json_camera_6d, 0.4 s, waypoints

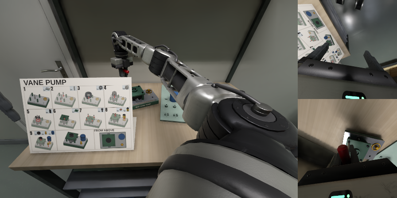R -148 -124 630, -3 83 56, 69 -39 61, 17. L -309 59 172, 0 81 59, -61 46 -64, 110. Base. Head -52 36. Camera 438, 0 -81 -59
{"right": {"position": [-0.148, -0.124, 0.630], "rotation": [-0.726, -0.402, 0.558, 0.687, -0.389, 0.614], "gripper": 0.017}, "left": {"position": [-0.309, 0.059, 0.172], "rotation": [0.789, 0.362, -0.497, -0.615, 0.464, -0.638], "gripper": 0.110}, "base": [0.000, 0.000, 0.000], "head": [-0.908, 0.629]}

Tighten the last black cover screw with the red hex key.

{"right": {"position": [-0.146, -0.124, 0.631], "rotation": [-0.561, -0.482, 0.673, 0.827, -0.288, 0.483], "gripper": 0.000}, "left": {"position": [-0.309, 0.059, 0.173], "rotation": [0.789, 0.362, -0.497, -0.615, 0.464, -0.638], "gripper": 0.110}, "base": [0.000, 0.000, 0.000], "head": [-0.907, 0.629]}
